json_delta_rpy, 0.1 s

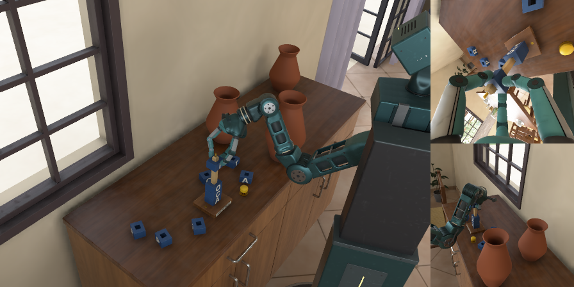R 41 517 206, -47 25 -85, 0 -96 -28, 29, tips 0 -28 153, 8 4 146, -27 15 153. Base. Camera -996 283 1094, 77 19 -61, 27 -96 5

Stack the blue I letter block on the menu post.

{"arm": {"position": {"x": -0.2, "y": -0.6, "z": -17.0}, "grip": 0.09}}
